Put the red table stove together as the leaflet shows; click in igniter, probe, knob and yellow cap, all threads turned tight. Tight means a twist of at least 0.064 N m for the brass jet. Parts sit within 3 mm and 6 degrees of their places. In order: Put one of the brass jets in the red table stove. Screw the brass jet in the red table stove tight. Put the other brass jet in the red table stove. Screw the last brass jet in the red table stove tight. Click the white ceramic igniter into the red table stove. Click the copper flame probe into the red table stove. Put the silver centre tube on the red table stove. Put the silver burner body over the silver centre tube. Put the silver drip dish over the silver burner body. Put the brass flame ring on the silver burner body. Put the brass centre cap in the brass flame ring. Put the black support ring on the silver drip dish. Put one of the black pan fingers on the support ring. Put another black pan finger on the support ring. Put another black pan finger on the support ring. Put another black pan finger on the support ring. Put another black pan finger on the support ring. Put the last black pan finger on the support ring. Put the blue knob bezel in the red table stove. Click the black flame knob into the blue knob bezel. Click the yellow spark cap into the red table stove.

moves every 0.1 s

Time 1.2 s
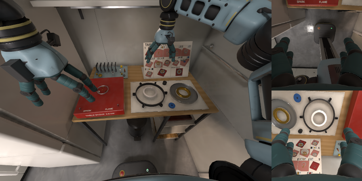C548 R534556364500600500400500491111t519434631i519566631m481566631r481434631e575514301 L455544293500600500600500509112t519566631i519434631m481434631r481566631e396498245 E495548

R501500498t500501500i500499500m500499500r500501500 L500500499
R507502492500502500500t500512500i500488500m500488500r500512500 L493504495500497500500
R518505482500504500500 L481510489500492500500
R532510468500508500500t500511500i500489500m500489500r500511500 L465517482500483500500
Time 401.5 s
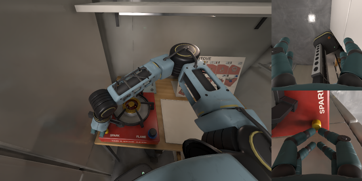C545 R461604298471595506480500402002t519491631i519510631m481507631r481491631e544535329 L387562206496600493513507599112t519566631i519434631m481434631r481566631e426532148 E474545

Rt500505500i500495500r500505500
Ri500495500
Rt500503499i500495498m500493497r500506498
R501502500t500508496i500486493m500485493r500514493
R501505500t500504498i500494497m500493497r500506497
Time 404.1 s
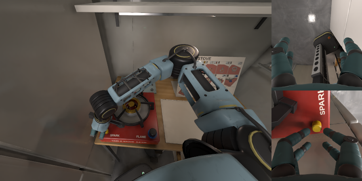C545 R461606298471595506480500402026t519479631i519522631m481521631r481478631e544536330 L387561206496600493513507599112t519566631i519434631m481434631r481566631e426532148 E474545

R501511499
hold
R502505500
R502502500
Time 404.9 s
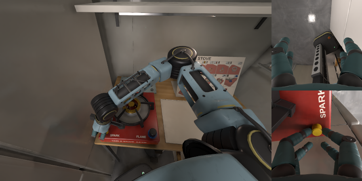C545 R461609298471595506480500402020t519482631i519519631m481517631r481483631e543538330 L387561206496600493513507599112t519566631i519434631m481434631r481566631e426532148 E474545

Rt500502499i500497499m500497499r500503499
Rt500507497i500489496m500489496r500511496
Rt500512495i500481492m500482492r500518492
Rt500514495i500478491m500481491r500519491
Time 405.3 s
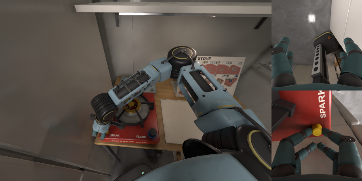C545 R461609298471595506480500402016t519484630i519517630m481506627r481494627e543538330 L387561206496600493513507599112t519566631i519434631m481434631r481566631e426532148 E474545

Rt500514495i500478491m500486493
R502498499
R502497499r500511495
hold
R501497499
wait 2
R501499499
Rt500511496i500484493m500491496r500508496
R501500500t500504499i500494498m500497499r500503499
Rt500499500i500501500m500501500r500499500
Rt500497500i500503500m500503500r500497500
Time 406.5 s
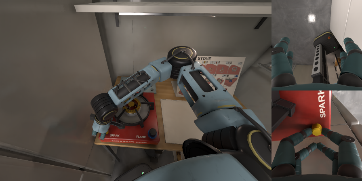C545 R461609298470595506480500402018t519483631i519517631m481506628r481493628e543538330 L387561206496600493513507599112t519566631i519434631m481434631r481566631e426532148 E474545

Rt500495500i500505500m500505500r500495500
Rt500494500i500506500m500510502r500489502
Rt500497500i500504500m500512503r500488503
Ri500502500m500510503r500490503
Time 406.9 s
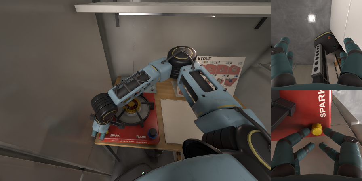C545 R461609298471595506480500402028t519478631i519522631m481513628r481487628e543538330 L387562206496600493513507599112t519566631i519434631m481434631r481566631e426532148 E474545

Rm500507502r500493502
Rm500504501
hold
Rm500502500
Rr500499500
hold
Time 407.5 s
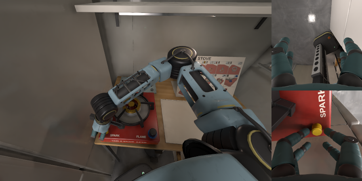C545 R461609298471595506480500402029t519478631i519523631m481522631r481478631e543538330 L387562206496600493513507599112t519566631i519434631m481434631r481566631e426532148 E474545

hold
R502484499
R503468500
R510452508e518477497
R520446518
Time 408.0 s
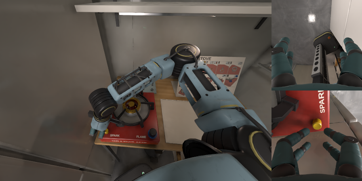C545 R462601299471595506480500402029t519478631i519523631m481522631r481478631e545534329 L387562206496600493513507599112t519566631i519434631m481434631r481566631e426532148 E474545

R534454533
R547467546
R557480554
R562487558e577510486
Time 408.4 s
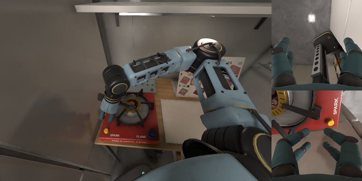C545 R473589311470595506480500402029t519478631i519523631m481522631r481478631e564532329 L387562206496600493513507599112t519566631i519434631m481434631r481566631e426532148 E474545

R567491554e577512479
R572492548
R577493538
R582493530
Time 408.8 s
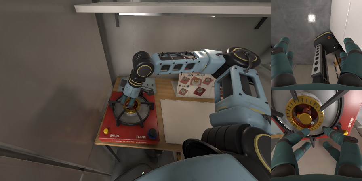C545 R494587326470595506480499402029t519478631i519523631m481522631r481478631e587537321 L387562206496600493513507599112t519566631i519434631m481434631r481566631e426532148 E474545

R585493521
R587493513
R587493506
R587493501
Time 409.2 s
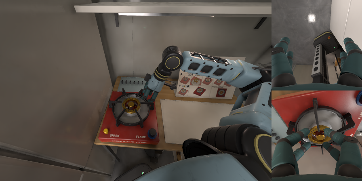C545 R517585332469595506480500402029t519478631i519523631m481522631r481478631e608545303 L387562206496600493513507599112t519566631i519434631m481434631r481566631e425532148 E474545

R585494497500500498500e538531430
R580495494e529531433
R568496490e518529444
R553497487
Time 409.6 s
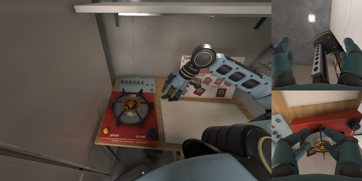C545 R545582331470595506480500402029t519478631i519523631m481522631r481478631e618554283 L387562206496600493513507599112t519566631i519434631m481434631r481566631e425532148 E474545

R534498489
hold
hold
hold
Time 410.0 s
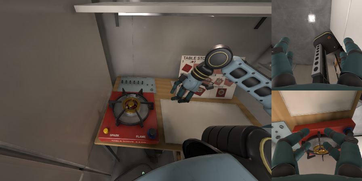C545 R553582328470595506480500402029t519478631i519523631m481522631r481478631e619557275 L387561206496600493513507599112t519566631i519434631m481434631r481566631e425532148 E474545

hold
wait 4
R499501500
hold
hold
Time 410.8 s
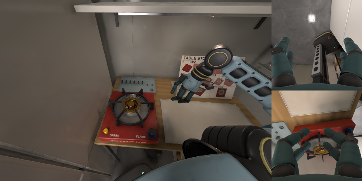C545 R553582328471596506480500402029t519478631i519523631m481522631r481478631e620557275 L387561206496600493513507599112t519566631i519434631m481434631r481566631e425532148 E474545

hold
hold
hold
hold
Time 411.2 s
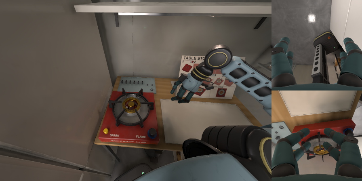C545 R553582328471596506480500402029t519478631i519523631m481522631r481478631e620557275 L387561206496600493513507599112t519566631i519434631m481434631r481566631e425532148 E474545

hold
hold
hold
hold
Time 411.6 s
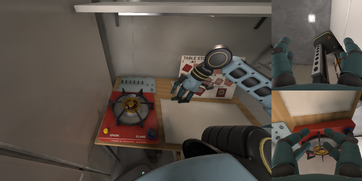C545 R553582328471596506480500402029t519478631i519523631m481522631r481478631e620557275 L387561206496600493513507599112t519566631i519434631m481434631r481566631e425532148 E474545

done
